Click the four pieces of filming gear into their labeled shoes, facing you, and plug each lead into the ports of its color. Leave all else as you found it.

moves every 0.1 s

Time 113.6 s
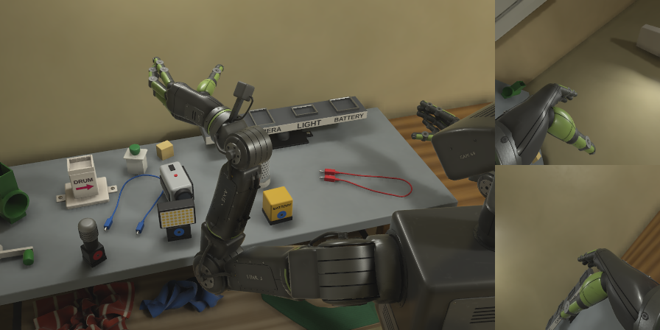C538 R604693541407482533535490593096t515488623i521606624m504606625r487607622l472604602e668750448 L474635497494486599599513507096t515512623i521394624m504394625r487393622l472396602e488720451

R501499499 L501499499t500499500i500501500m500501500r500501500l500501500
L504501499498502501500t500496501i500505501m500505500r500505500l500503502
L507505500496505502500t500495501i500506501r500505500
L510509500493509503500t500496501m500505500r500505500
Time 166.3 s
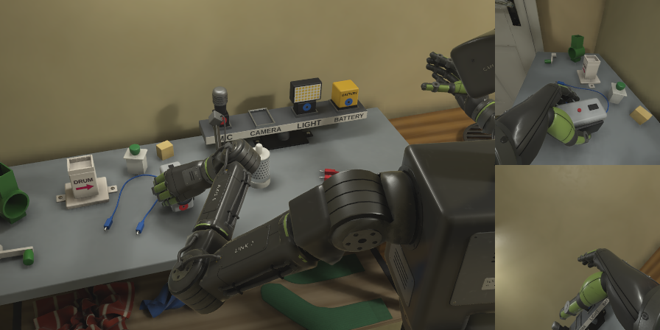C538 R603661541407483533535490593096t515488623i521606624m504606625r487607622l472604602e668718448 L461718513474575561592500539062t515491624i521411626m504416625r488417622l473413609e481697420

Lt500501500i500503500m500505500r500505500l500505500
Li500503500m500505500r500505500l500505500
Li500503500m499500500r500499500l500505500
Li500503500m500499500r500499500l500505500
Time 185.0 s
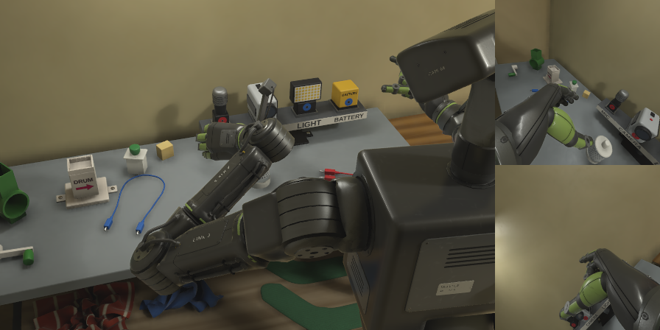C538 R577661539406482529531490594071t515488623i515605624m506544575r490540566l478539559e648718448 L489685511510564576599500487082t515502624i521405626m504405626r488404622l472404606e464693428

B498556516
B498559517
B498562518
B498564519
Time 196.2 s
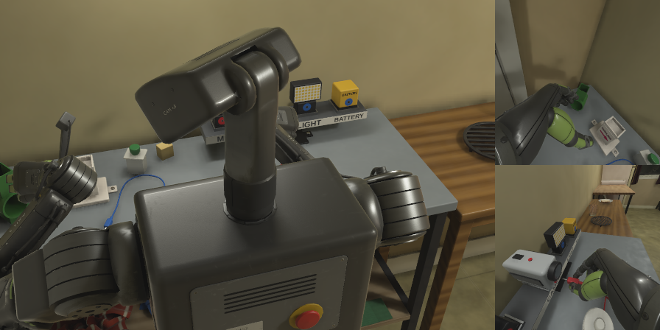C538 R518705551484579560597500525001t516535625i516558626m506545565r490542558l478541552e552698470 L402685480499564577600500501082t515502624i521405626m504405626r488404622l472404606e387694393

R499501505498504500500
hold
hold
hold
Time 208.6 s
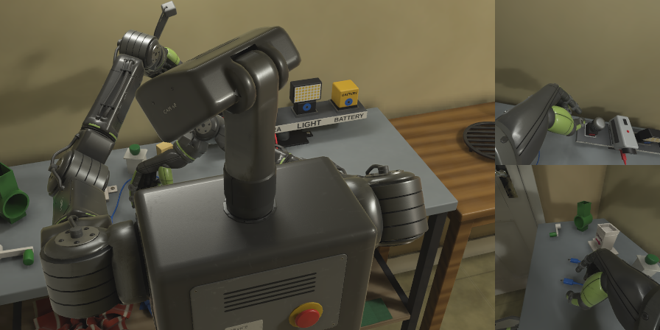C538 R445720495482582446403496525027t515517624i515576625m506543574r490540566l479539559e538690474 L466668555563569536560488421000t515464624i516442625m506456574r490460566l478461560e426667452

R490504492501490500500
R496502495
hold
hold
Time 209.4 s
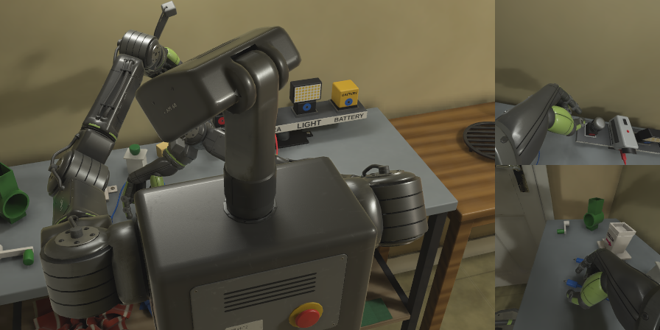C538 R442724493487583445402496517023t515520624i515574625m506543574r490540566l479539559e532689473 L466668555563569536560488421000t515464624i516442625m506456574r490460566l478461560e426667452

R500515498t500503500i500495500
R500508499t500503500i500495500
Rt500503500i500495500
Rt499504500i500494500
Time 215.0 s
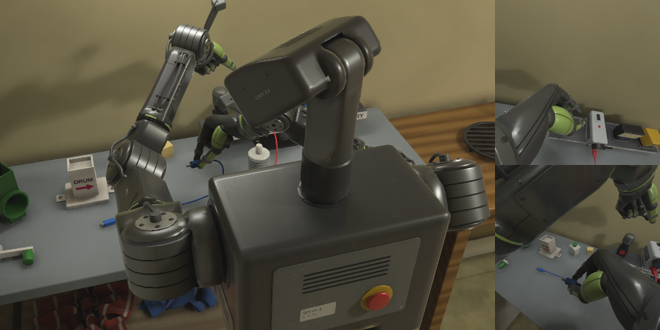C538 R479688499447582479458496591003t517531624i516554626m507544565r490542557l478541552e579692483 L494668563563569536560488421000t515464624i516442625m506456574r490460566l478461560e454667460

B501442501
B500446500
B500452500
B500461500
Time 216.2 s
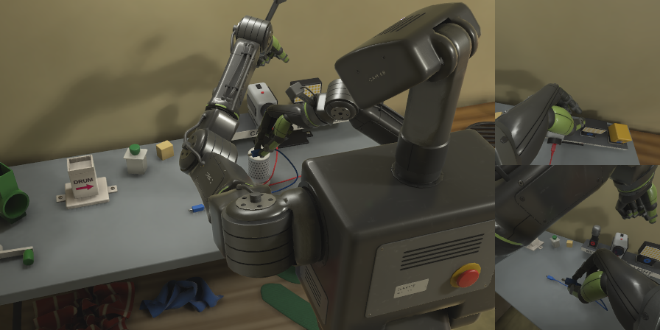C538 R509688508448583479458496590003t517531624i516554626m507544565r490542557l478541552e609692492 L523668572563569537560488421000t515464624i516442625m506456574r490460566l478461560e484667469

hold
hold
Rt499507498i501492497r500500501
hold
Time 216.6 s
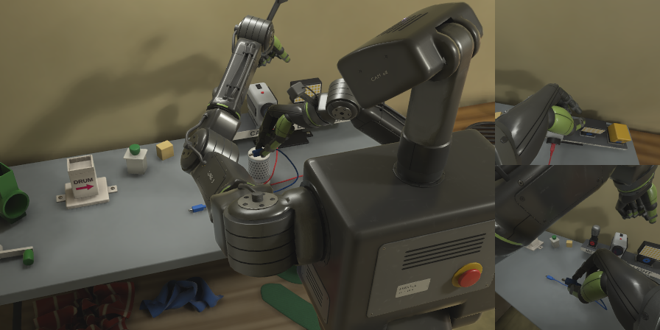C538 R509688508448583479458496590003t517531624i516554626m507544565r490542557l478541552e609692492 L523668572563569537560488421000t515464624i516442625m506456574r490460566l478461560e484667469

R503499500499502500500
R510501503497505502500
R517503506495509503500
R523504508493514504500t501508498
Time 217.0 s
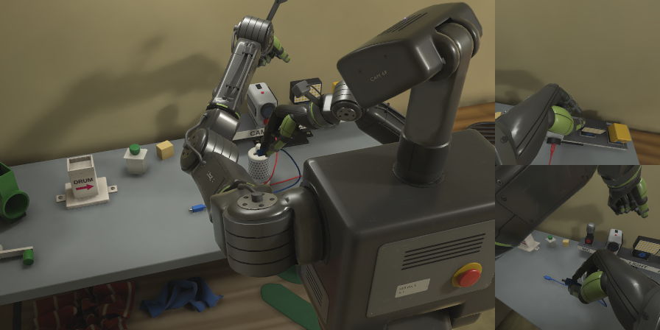C538 R512689510444580479464499593003t516531624i516553626m507544565r490542558l478541552e612694491 L523668572563569537560488421000t515464624i516442625m506456574r490460566l478461560e484667469

R526504509491516504500
R527505510491516504500
R526505512491517504500
R524505513491517504500
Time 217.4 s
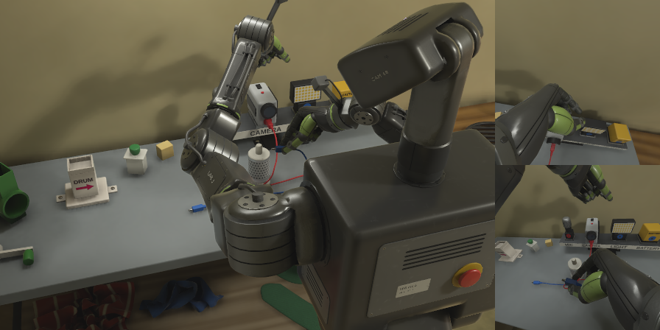C538 R523691515435574484488511599003t516531624i516553626m507544565r490542558l478541552e619698486 L523668572563569537560488421000t515464624i516442625m506456574r490460566l478461560e484667469

R522505515491516504500
R521505517491516504500
R519506519491517504500
R517506522491517504500e504502497
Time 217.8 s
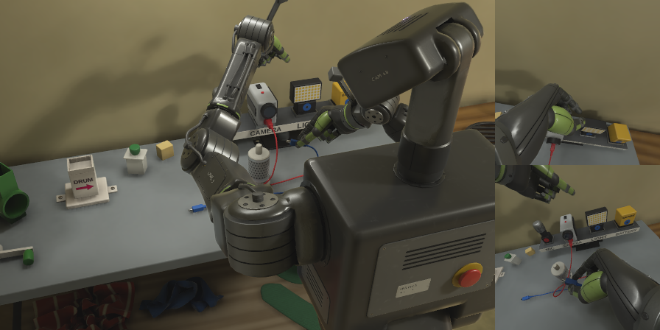C538 R532693522428569490508523597003t516531624i516553626m507544565r490542558l478541552e623701483 L523668572563569537560488421000t515464624i516442625m506456574r490460566l478461560e484667469

R514505525491516504500
R511505528491516504500
R508506531491517504500
R506505533492517504500
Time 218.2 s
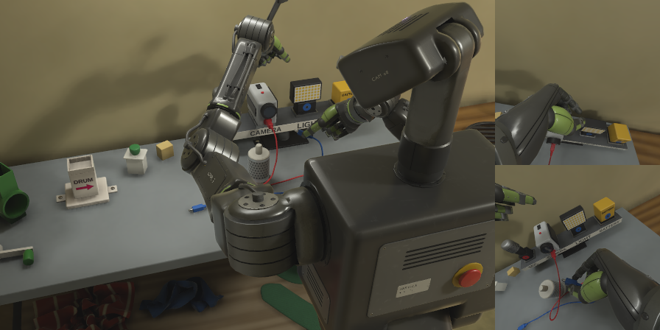C538 R537696536422562500532539586003t516531624i516553626m507544565r490542558l478541552e622702483 L523668572563569537560488421000t515464624i516442625m506456574r490460566l478461560e484667469

R505505533492517504500t501509498 L502501502
R505504531491517504500t501508498i501493498 L508508512
R506505527491516504500 L515516521
R506504522493515504500 L521521526e527481511
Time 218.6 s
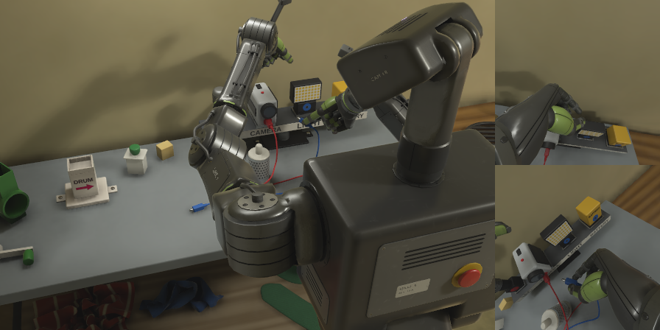C538 R540699550420558512548552570003t517531624i516554626m507544565r490542558l478541552e615700485 L526672577563569536560487421000t515464624i516442625m506456574r490460566l478461560e489665471

R506504518493514503500i501492497 L523523527500500500500e530473510
R505504515492514504500 L521521512e517485505
R506505514492516504500 L521520492e498505499
R506504512492517504500 L515520483e487515495
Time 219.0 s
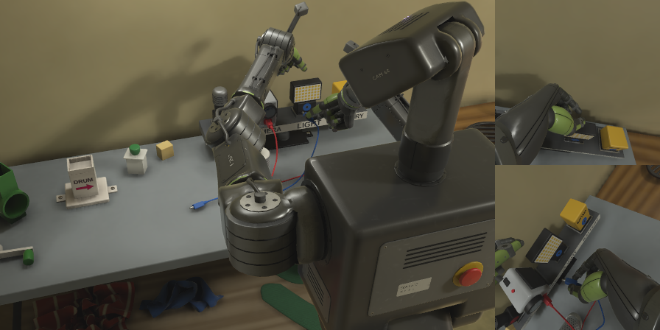C538 R542701558420555523558563552003t517531624i516554626m507544565r490542558l478541552e611699486 L536681583563569536560487421000t515464624i516442625m506456574r490460566l478461560e495660474

R506504510491517504500e494493506 L507520486e488511496
R506505510491516504500e500490509 L502516493e494505497
R506506512492516504500e497490508 L500513497e498501499
R503508515493513503500e495490508 L500511499
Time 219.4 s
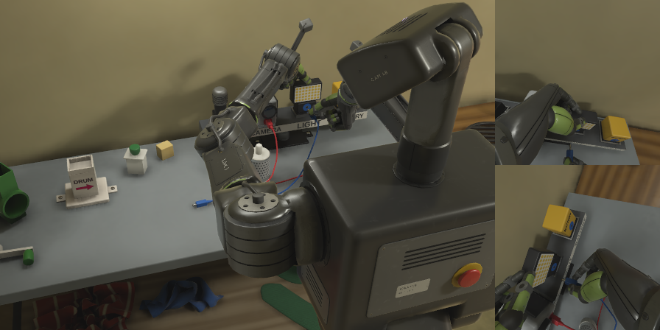C538 R545704564424555535564572527003t517531624i516554626m507544565r490542558l478541552e609696489 L538688580563568537560488421000t515464624i516444624m506456574r490460566l478461560e490663472

R500507518495509502500e496487510 L500514499e502501500
R500505513497505501500e499490508 L500514499i499496502
R500501505t501508498i501491497 L501514499
Ri501492497 Li498493503
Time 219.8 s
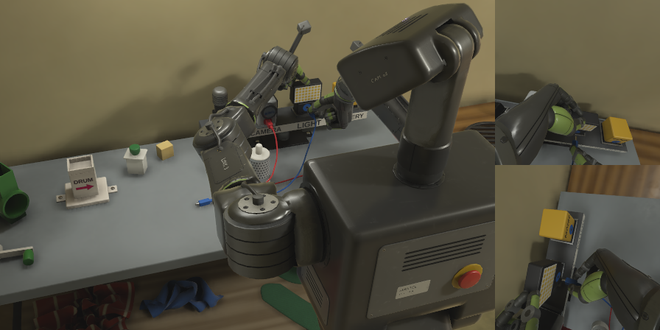C538 R545706569426555539564574518003t517531624i516554626m507544565r490542558l478541552e608692492 L537689580563568538560489421000t515464624i517448623m506456574r490460566l478461560e490663472

Li497490503
Li497489503
Ri501492498 Li497488503
Li496487503
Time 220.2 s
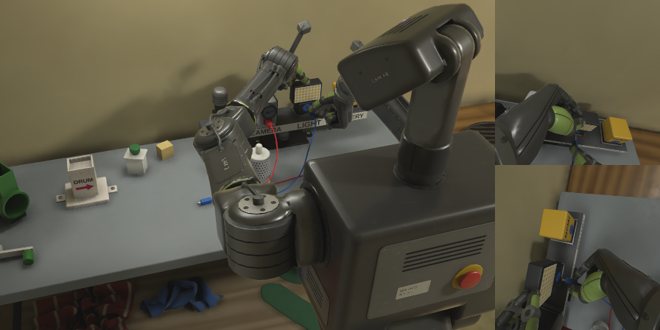C538 R545706569426555539564574518003t517531624i516554626m507544565r490542558l478541552e608692492 L537688580563567538560489421000t515464624i517447624m506456574r490460566l478461560e490663472

R501500502 Li496486504
Li496486504
Li496485503
Li496484503
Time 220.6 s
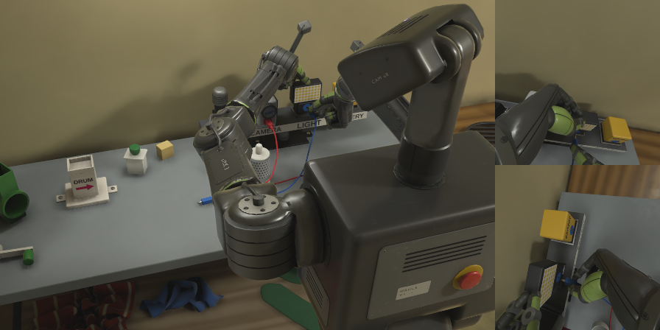C538 R545706569426555539564574518003t517531624i516554626m507544565r490542558l478541552e608692492 L537688580563567538560489420000t515464624i516446625m506456574r490460566l478461560e490663472

Li496483503
R500500502 Li496482503
R501500507498499500500
R501500510497498500500 Li495481503
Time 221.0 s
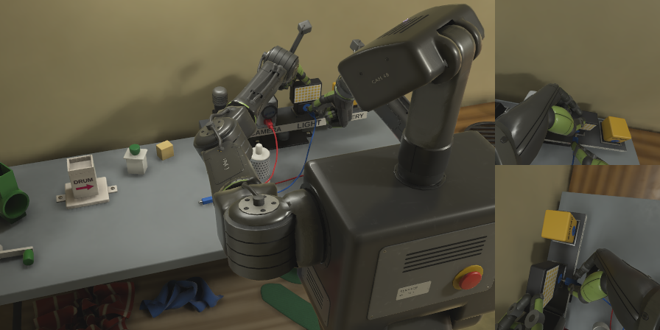C538 R545706571425555537564575517003t517531624i516554626m507544565r490542558l478541552e607691493 L538688580563567538560489420000t515464624i516445624m506456574r490460566l478461560e490663472

R499500510 Li495481504
R497500508 Li495480504
Ri502491496
R499499504t503509498i502489496r500500499l501500500 Li495480502
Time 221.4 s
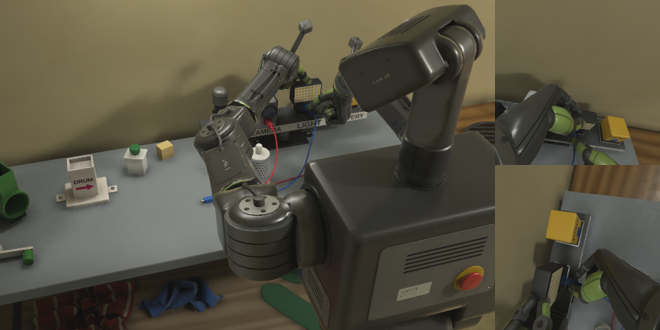C538 R545707573425556536564575517002t516532624i516554626m507544565r490542558l478541552e606689494 L538688579563567538559489420000t515464624i516442626m506456574r490460566l478461560e490663472

Rt503510497i502488495m500500499
Rt503512497i502486495m500501498r500500498l500501499
Rt503513496i502485494
Rt504515496i503484494r500501499
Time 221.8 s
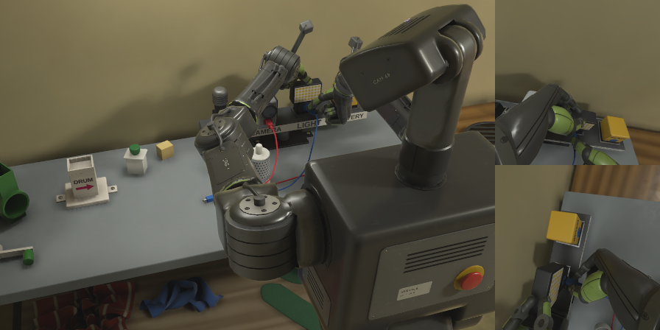C538 R545706573425556535564575517002t516532624i516554626m507545563r490542556l478542551e606689494 L538688580563567538559489420001t515464624i516441625m506456574r490460566l478461560e490663472

Li496484503
hold
Li496485502
Li496486501
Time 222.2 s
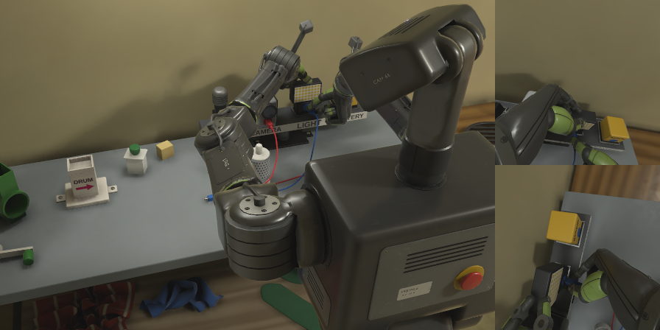C538 R545706573425556536564575517002t516532624i517554626m507545563r490543556l478542551e605689494 L538688580563567538559490420002t515464624i516439627m506456574r490460566l478461560e490663472

Li496487501
Li495488502
Li495488502
hold
Li496488501
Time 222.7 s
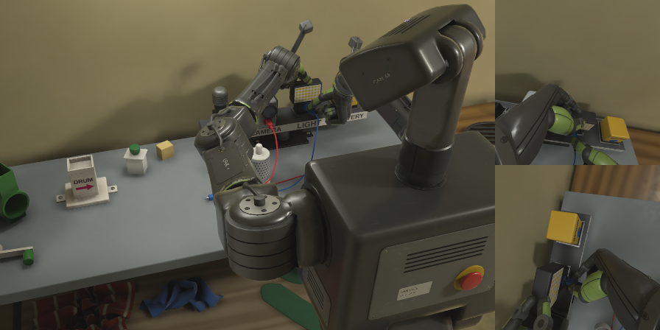C538 R545707573425556535564575517002t516532624i517554626m507545563r490543556l478542551e605689494 L538688580563567538559490420001t515464624i516441626m506456574r490460566l478461560e490663472

hold
hold
R499499503
R500498503 Li495489502
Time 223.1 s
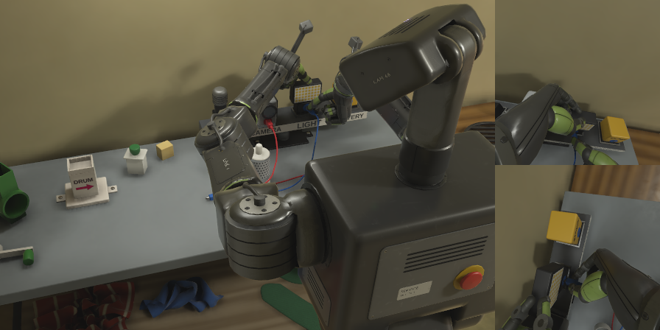C538 R545707573425556535564575517002t516532624i517554626m507545563r490543556l478542551e605689494 L538688580563567538559490420001t515464624i516441626m506456574r490460566l478461560e490663472

R500497503
R500498503t505514496
R498500502
R496502501
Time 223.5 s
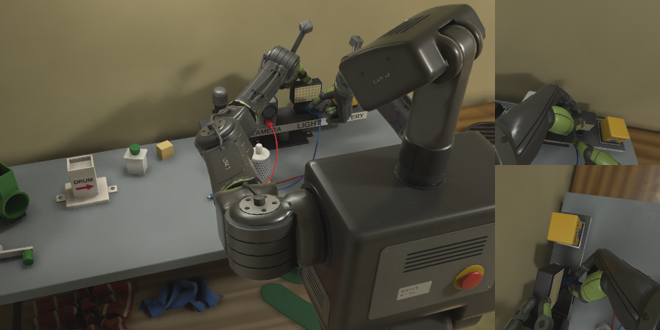C538 R545706573425556535564575517002t516532624i517554626m507545563r490543556l478542551e606688494 L538688580563567538559490420001t515464624i516441626m506456574r490460566l478461560e490663472

Li496489501
R498500502 Li496490501
hold
hold
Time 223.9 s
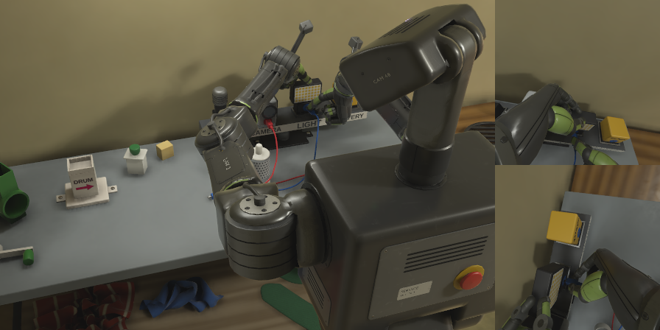C538 R545707573425556535564575517002t517532624i517554626m507545563r490543556l478542551e605689494 L538688580563567538559490420001t515464624i516441625m506456574r490460566l478461560e490663472

hold
R501499496
R503500491 Li496491502
R503501492
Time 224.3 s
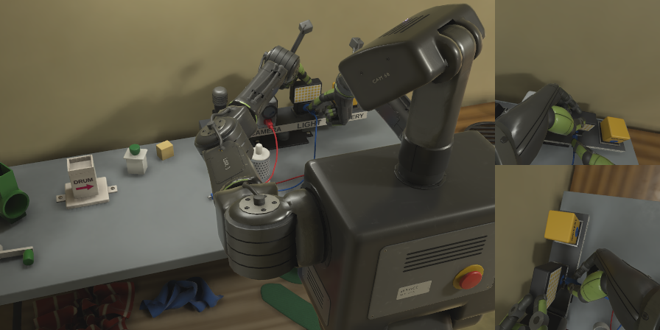C538 R545706571425556536564575517002t519532625i517554626m507545563r490543556l478542551e607690493 L538688580563567538559489420000t515464624i516442625m506456574r490460566l478461560e490663472

Rt500510497i501488495
Rt498506498i500492497
Rm500499501r500499500
Rr500499501l501499501
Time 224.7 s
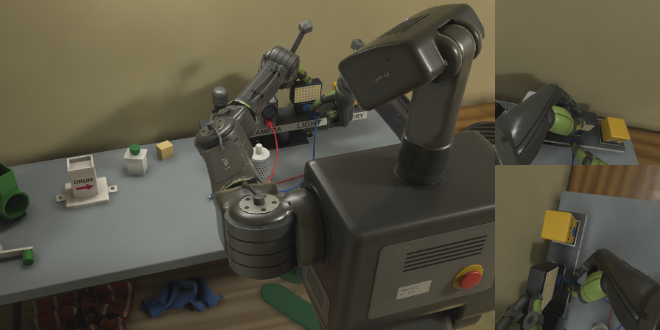C538 R546707570425556536564575517003t518531625i516553626m507545563r490543556l478542551e607691493 L538688580563567538559489420000t515464624i516442625m506456574r490460566l478461560e490663472

R500499500t499508498m500500502 Li496489502
hold
hold
R499500501502499501500
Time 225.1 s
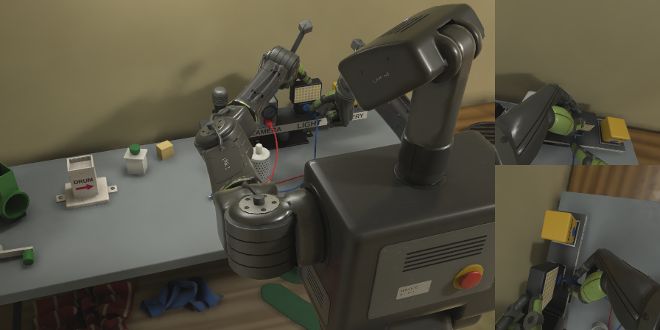C538 R546707570425556536564575517003t517531624i516553626m507545565r490542557l478541552e607691493 L538688580563567538559489420000t515464624i516442625m506456574r490460566l478461560e490663472

R498501502505498501500
R498501503504498501500
R497501504503499501500
R496500506
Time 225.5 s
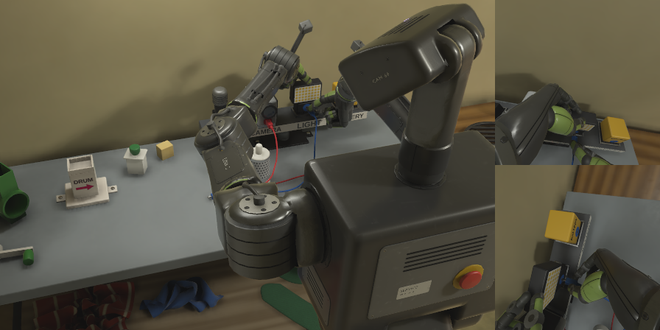C538 R545707572423552537562575523003t517531624i516553626m507545565r490542557l478541552e608692492 L538688580563567538559489420000t515464624i516442625m506456574r490460566l478461560e490663472

R496500506
Rt502508498
Rt504510498i502490497m500500499
Rt504511497i502488496r500501499
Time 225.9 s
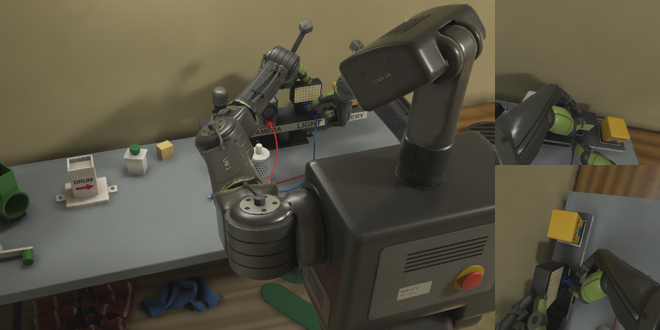C538 R544707573423552537562575523003t515532624i516554626m507545565r490542557l478541552e607691492 L538688580563567538559490420001t515464624i516442626m506456574r490460566l478461560e491663472

Rt504512497i503486495m500500498l500501499
Rt504514496i503484493
R501499497i503483493
R503499492
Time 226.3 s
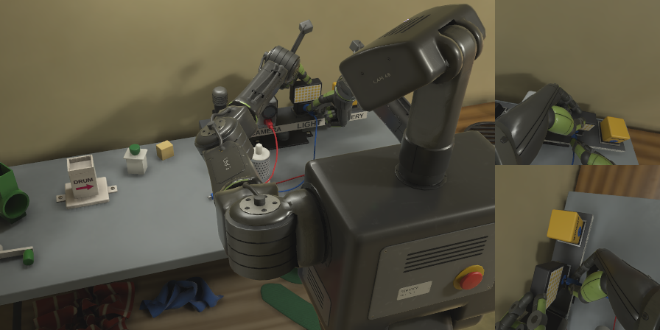C538 R545707572423552537562575523002t517532624i519553626m507545563r490543557l478542551e608692492 L538688580563567538559490420000t515464624i516442626m506456574r490460566l478461560e490663472

R503500493r499500499
Rt502511497i498488495
R500499499t501507498i496492497
Rm500500501r500500501l501500501
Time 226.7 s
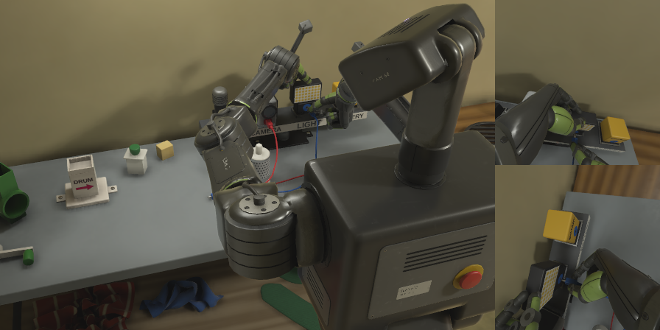C538 R545707571423552537562575523003t517531624i518554626m507545563r490543556l478542551e609693491 L538688580563567538559489420000t515464624i516442625m506456574r490460566l478461560e490663472

Ri500492497l501499501
Rm500500502r500499501
R499500499
hold
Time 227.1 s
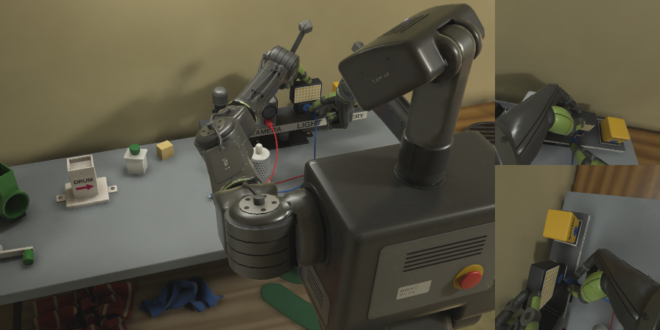C538 R545707571423552537562575523003t517531624i516554626m507545565r490542557l479541552e609693491 L538688580563567538559489420000t515464624i516442625m506456574r490460566l478461560e490663472

hold
hold
R501498503502499501500
R501498506505499501500
R499499508504499501500 Li495489502
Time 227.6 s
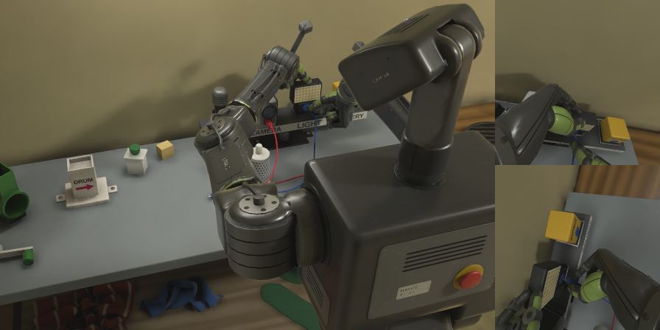C538 R545707572423550539561575526003t517531624i516554626m507545565r490542557l479541552e609694491 L538688580563567538559489420000t515464624i516442625m506456574r490460566l478461560e490663472

R497499508
R497498505
Rt502509498i501491497
R498500502t503511497i502489496m500500499r500501499
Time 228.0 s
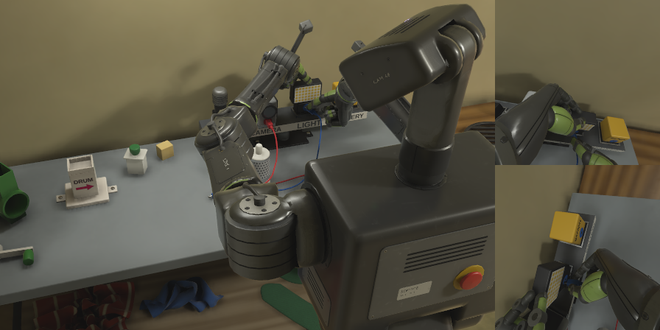C538 R545706573422549539561575528003t516531624i516554626m507545565r490542557l479541552e608693491 L538688580563567538559490420001t515464624i516442626m506456574r490460566l478461560e490663472

Rt503512497i502488496m500500498l500501499
Rt503513496i503486495
R500499501t503515496i503485494
Ri502484494r500500499 Li496489502
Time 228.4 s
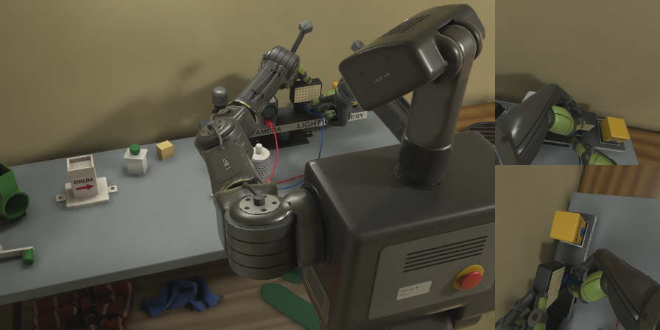C538 R544707574422549538561575528002t517532624i518553626m507545563r490543557l478542551e608693491 L538688580563567538559489420000t515464624i516442626m506456574r490460566l478461560e490663472

hold
hold
hold
hold
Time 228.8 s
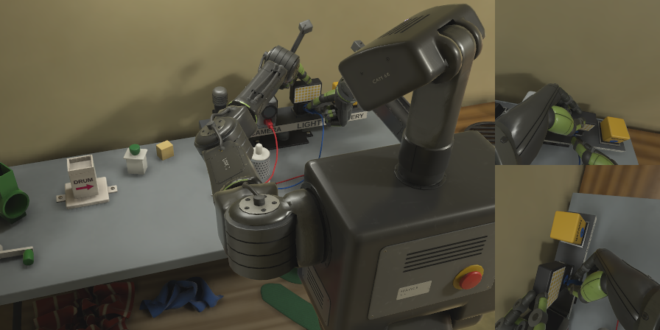C538 R544706574422549539561574528002t517532625i516553626m507545563r490543556l478542551e608693491 L538688580563567538559489420000t515464624i516442626m506456574r490460566l478461560e490663472

hold
hold
hold
hold
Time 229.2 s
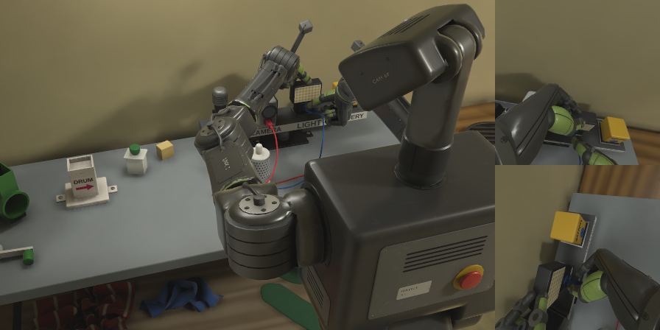C538 R544706574422549539561574528002t518532625i516553626m507545563r490543556l478542551e608693491 L538688580563567538559489420000t515464624i516442626m506456574r490460566l478461560e490663472

Li496489501
hold
hold
hold
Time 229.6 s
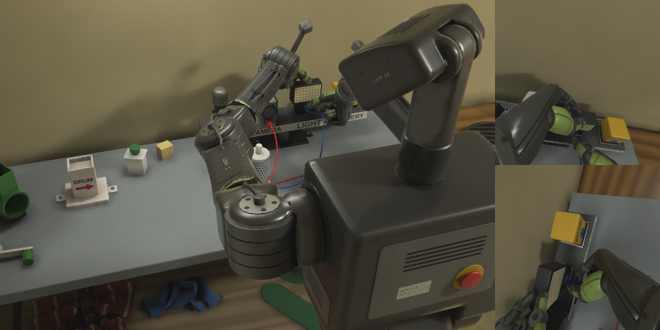C538 R544706574422549539561575528002t518532625i516553626m507545563r490543556l478542551e608693491 L538688580563567538559489420000t515464624i516442625m506456574r490460566l478461560e490663472

hold
hold
Rt500513496i502487495m500500499
Rt500508498i502491497
